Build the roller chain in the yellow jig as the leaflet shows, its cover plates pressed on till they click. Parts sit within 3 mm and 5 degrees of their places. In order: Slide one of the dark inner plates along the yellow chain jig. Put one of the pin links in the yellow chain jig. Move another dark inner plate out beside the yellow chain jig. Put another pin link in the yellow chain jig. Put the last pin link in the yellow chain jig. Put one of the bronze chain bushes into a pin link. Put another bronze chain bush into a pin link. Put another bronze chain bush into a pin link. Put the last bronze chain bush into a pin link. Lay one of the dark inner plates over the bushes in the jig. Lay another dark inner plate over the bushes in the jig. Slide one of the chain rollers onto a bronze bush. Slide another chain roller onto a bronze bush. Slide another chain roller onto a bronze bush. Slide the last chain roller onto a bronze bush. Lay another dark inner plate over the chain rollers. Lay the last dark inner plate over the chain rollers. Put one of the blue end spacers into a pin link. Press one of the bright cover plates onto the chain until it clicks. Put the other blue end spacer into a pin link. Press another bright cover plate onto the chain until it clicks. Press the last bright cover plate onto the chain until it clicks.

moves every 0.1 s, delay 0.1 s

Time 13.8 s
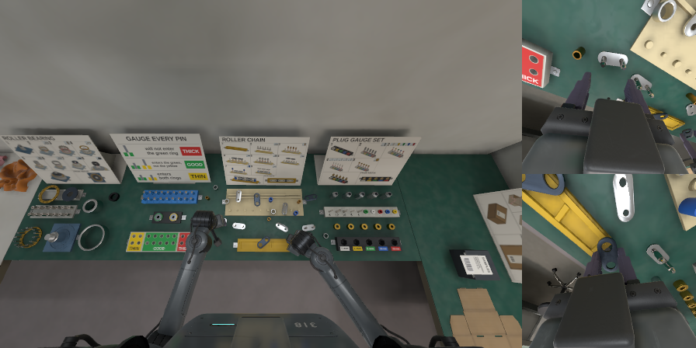C568 R538726255501600500552500586032e581642181 L445719275500600500595500531063e433647187 E500569

R518507512 L500500509500498500500
R512505507
R507503505
R503501502
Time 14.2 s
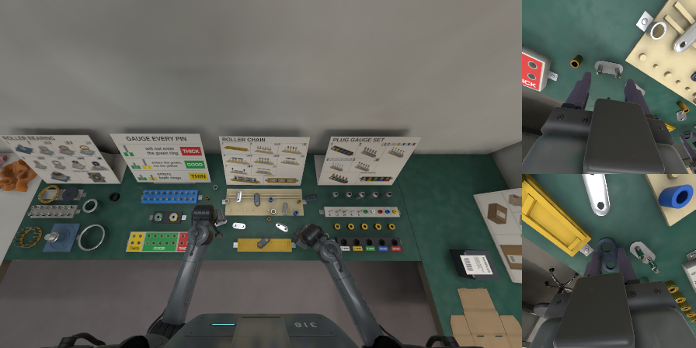C568 R546729260500600500552500586032e576643181 L445720279500600500594500534063e434648191 E500569

hold
R500500500
hold
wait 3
R500504500 L500505500
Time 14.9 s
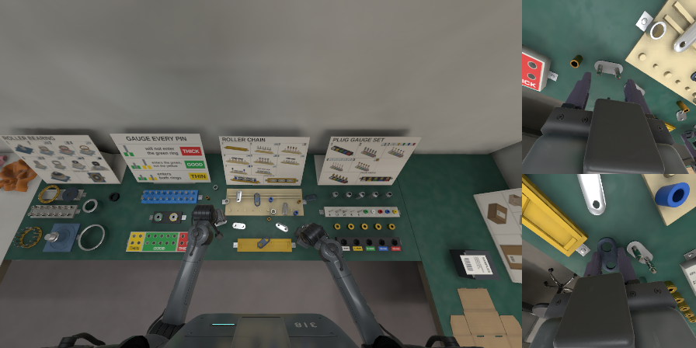C568 R547729261500600500552500586032e576643182 L445720279500600500594500534063e434648191 E500569

R500509500 L500511500
R501512500 L500517500
R501512500 L500520500
R500510500 L500519500
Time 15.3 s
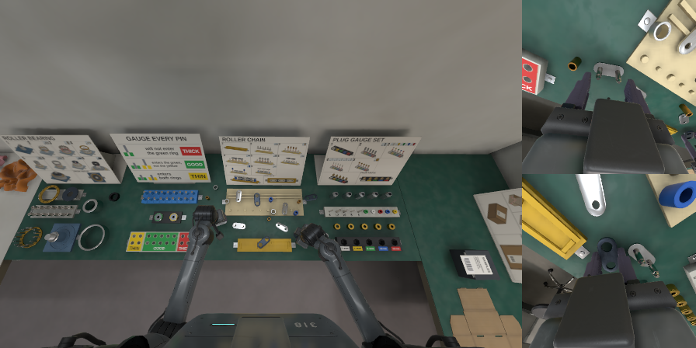C568 R547733261500600500552500586032e577644183 L444724279500600500594500534063e434648192 E500569

R499506500 L500517500
R500503500 L500512500
L500507500
L500503500
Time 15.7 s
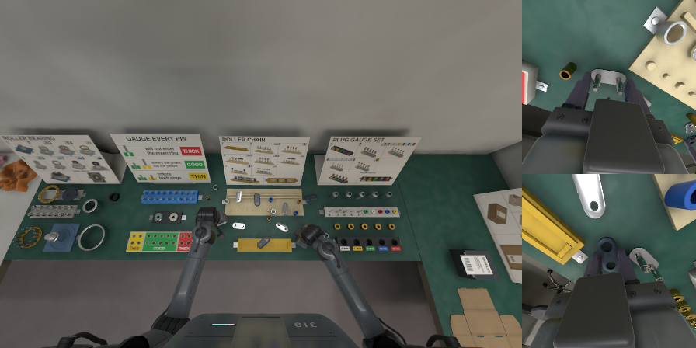C568 R547736261500600500552500586032e578644185 L445731279500600500594500534063e436648194 E500569

L500501500
hold
L500500500500500500481
hold
hold
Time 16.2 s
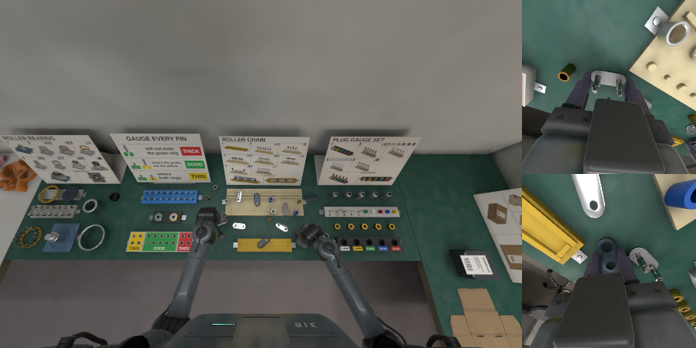C568 R547736261500600500552500586032e578644185 L445732279500600500594500534063e436648194 E500569

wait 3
L500500500500500500492
hold
hold
R500500500500500499510
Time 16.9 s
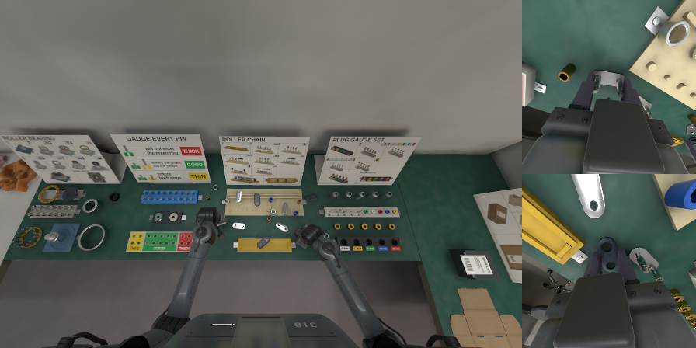C568 R547736261500600500552500586032e578644185 L445732279500600500594500534050e436648194 E500569

R500500500500500499508
hold
hold
hold
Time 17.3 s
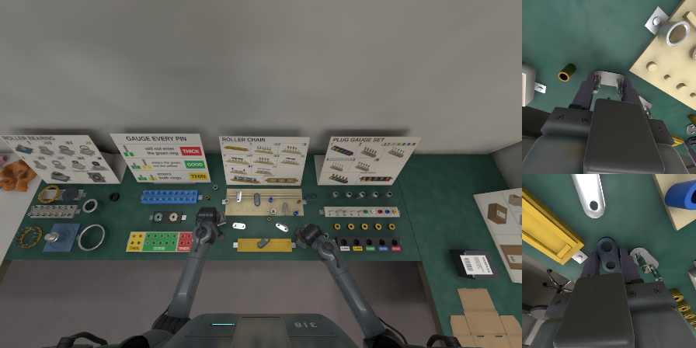C568 R547736261501600500552500586040e579644185 L445732279500600500594500534050e436648194 E500569

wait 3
R500494500 L500494500
R498488500500501500500 L500487500
R489482498500504500500 L500477500
R477478496500506500540 L500470500
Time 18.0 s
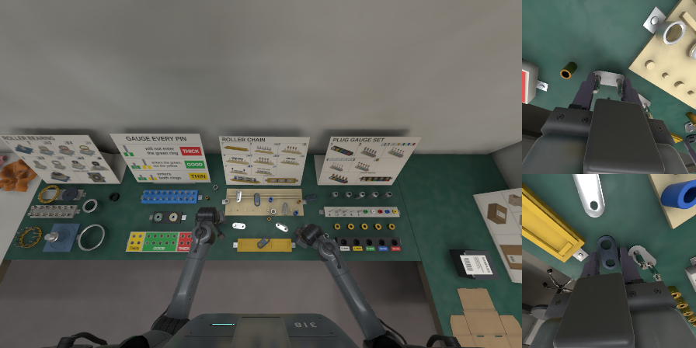C568 R547733261501600500552500585040e578644184 L445729279500600500594500534050e435648193 E500569

R461482495500509500540 L499469500
R450489494500511500540 L499474501
R445492493500512500540 L500482501
R446493492500512501540 L500489500
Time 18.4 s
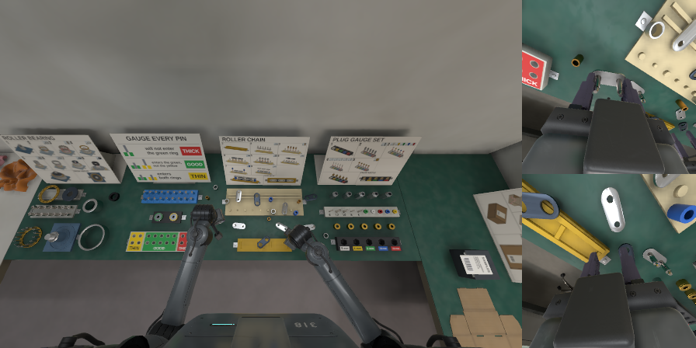C568 R531726259501600500563500578044e577644186 L444717279500600500594500534050e433648191 E500569

R452494493500510501500 L500495500
R458494494500508500500
R467495496500507500500
R475497496500505500500 L500500500
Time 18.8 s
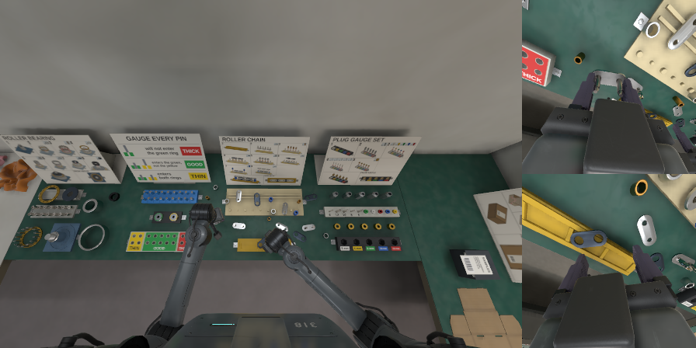C568 R510723256500600500574499567084e575647196 L445714279500600500594500534050e433648190 E500569

R482498497500503501500
R489499499
R495499499
hold
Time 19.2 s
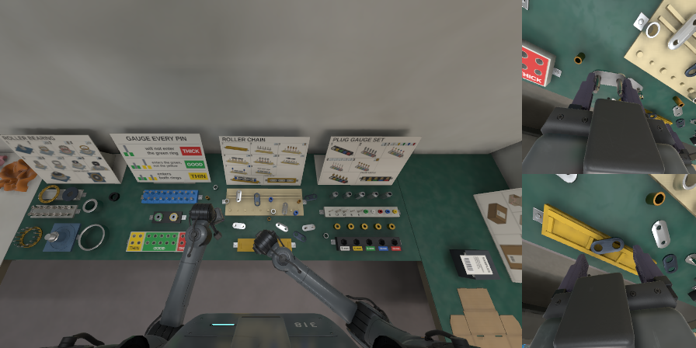C568 R502722255500600500578500563084e571649200 L445714279500600500594500534050e433648190 E500569

R500500500
hold
hold
hold
R499504501
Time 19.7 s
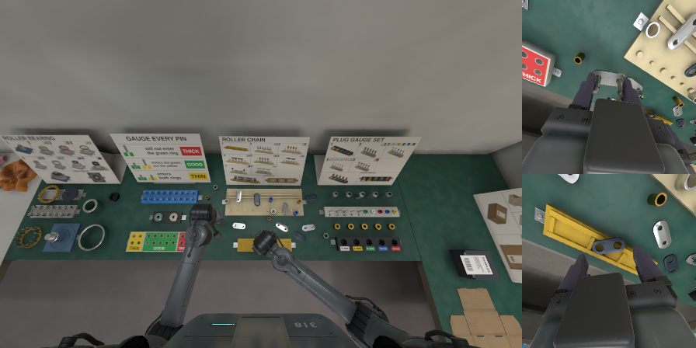C568 R501722254500600500578500563084e571649200 L445714279500600500594500534050e433648190 E500569

R498508502501501500500
R497513503502501500500
R498518503503500500500
R498517502502500501500
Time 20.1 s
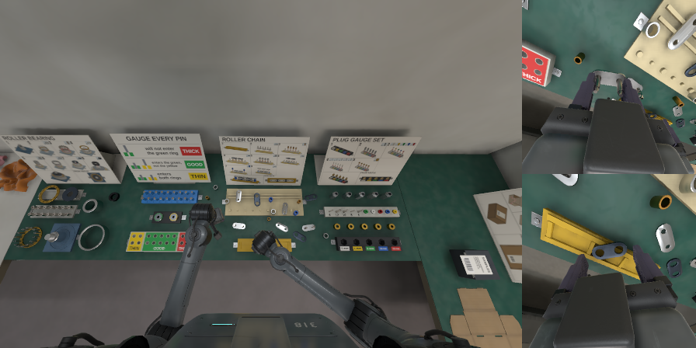C568 R500726255500600502578499562084e571649201 L445714279500600500594500534050e433648190 E500569

R499514501
R499510500
R500506500
hold
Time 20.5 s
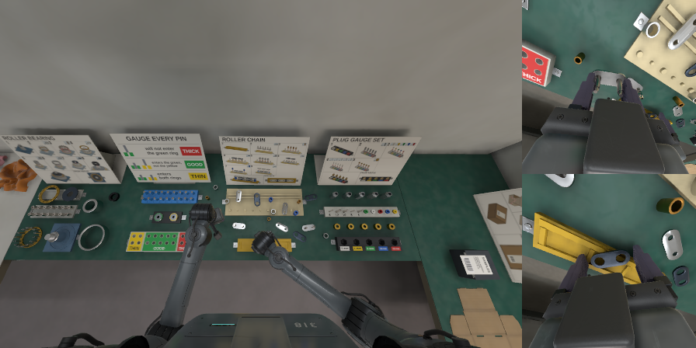C568 R500732256499600503578499562084e569649202 L445714279500600500594500534050e433648190 E500569

hold
hold
R501501500500500500481
hold
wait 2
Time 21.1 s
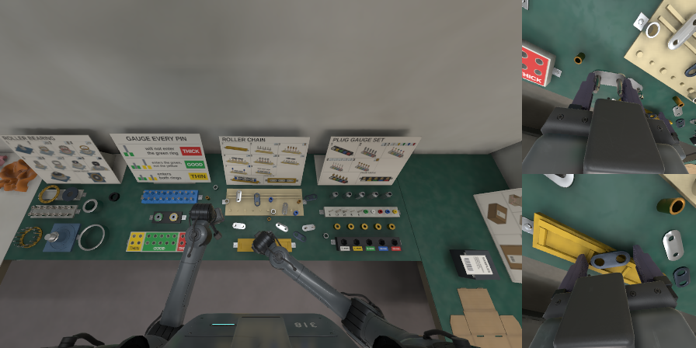C568 R500732256498600503578499562084e569649201 L445714279500600500594500534050e433648190 E500569

hold
hold
hold
hold
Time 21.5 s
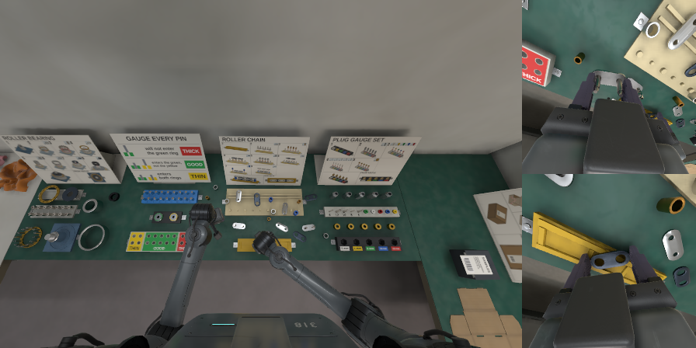C568 R500732256499600503578499562072e569649201 L445714279500600500594500534050e433648190 E500569

R500500501501500499492
hold
R500501501500500500500
R500501500
hold
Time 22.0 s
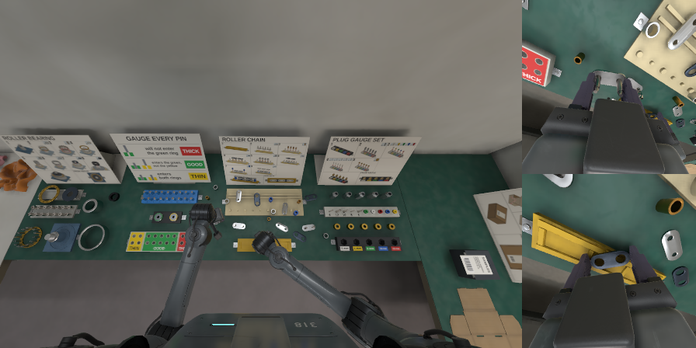C568 R500732256499600503578499562072e569649202 L445714279500600500594500534050e433648190 E500569

R500498500 L501499499500501500500
R500493500500502500500 L504499497500503500500
R499487505500507500500 L508500493500507500500
R498485514499514500500 L514500488500511500500
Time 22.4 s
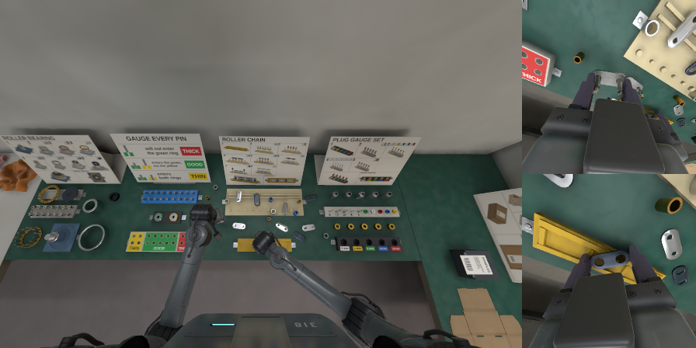C568 R500731256499600503579499561072e569649202 L445714279500600500595500532050e432647190 E500569

R497488522498518500500 L517500485500514500500
R496496526498519500500 L518499485500515500500
R496503524498517500500 L517500486500514500500
R497505520498514500500 L515500489500512499500
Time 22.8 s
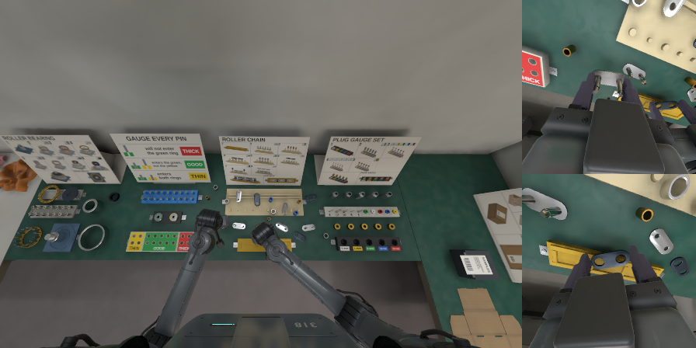C568 R499727264499600501592500540072e563650203 L452714273499600500599501513050e428646186 E500569

R498504515499509500500 L511499492500508499500
R499503510500505500500 L508499494500504500500
R500503505 L504500496
R500501502
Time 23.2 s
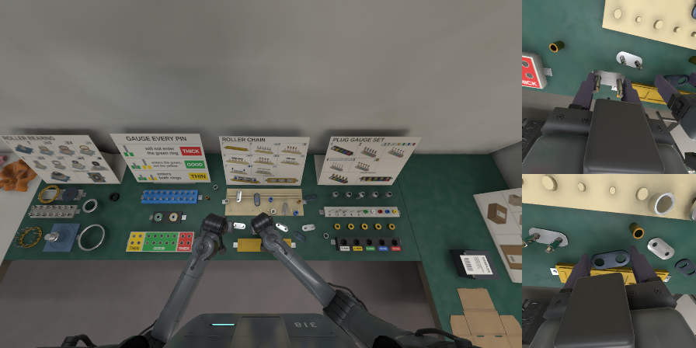C568 R498728271499600499597501526072e556650206 L457714269500600500600500500050e426645185 E500569

L501500500
hold
hold
hold
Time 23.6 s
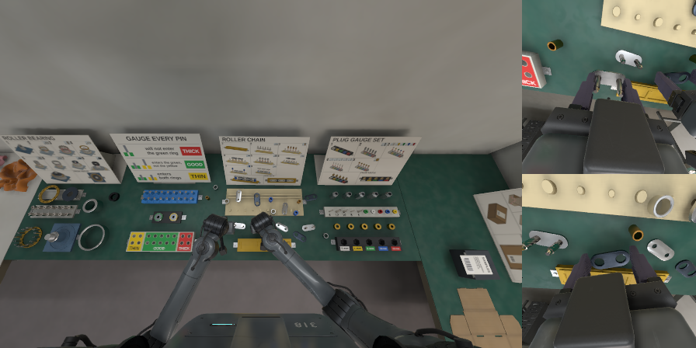C568 R498729271499600499597501526072e556650207 L458714268500600500600500500050e425645185 E500569

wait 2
R500504500
R500509500
R500512500
R500513500
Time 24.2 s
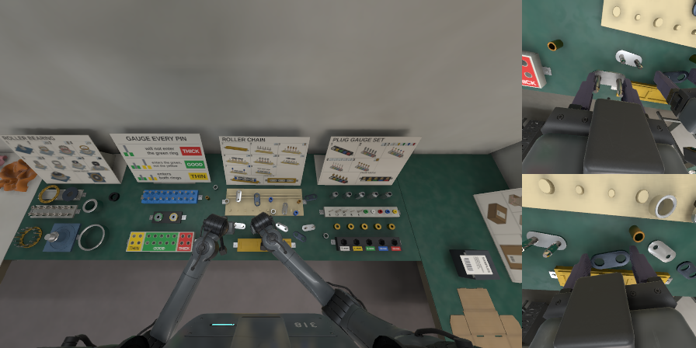C568 R498730271499600499597501526072e556650207 L458714268500600500600500500050e425645185 E500569

R500511500501500500500
R500507500
R500503500
hold
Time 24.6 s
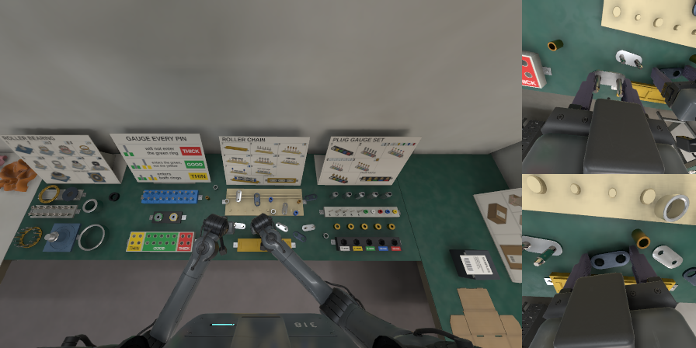C568 R498735271499600500597501526072e555650207 L458714268500600500600500500050e425645185 E500569

hold
R500500500500500500510
R500500500500500500507
hold
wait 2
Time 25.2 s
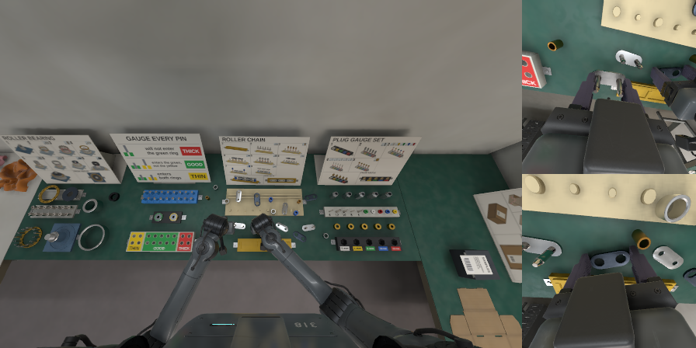C568 R498736271499600500597501526079e554650207 L458714268500600500600500500050e425645185 E500569

hold
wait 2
R500494500
R502487500 L501500500
R511479500500501500500 L505501498
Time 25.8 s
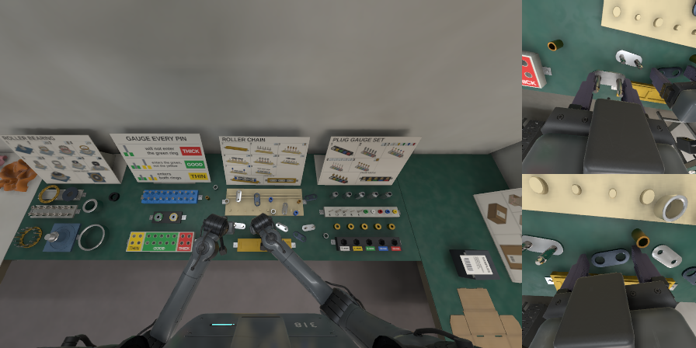C568 R498735271499600500597501526079e555650207 L458714268500600500600500500050e425645185 E500569

R522474500500502500484 L511502496
R539480500500502500500 L521505493
R553488501499503500500 L531507491
R560493501499503500500 L540509488
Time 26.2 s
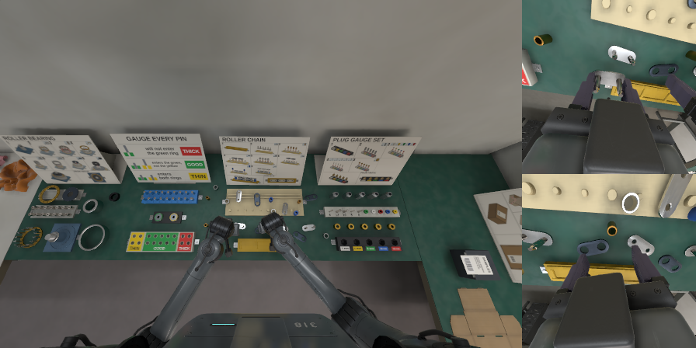C568 R508725271499600500597501524079e562650202 L463715266500600500600500500050e423646186 E500569

R560494501500503499500 L544511485
R560494500500503499500 L542511485
R558494501500503499500 L538509488
R552495501500503500500 L530507490
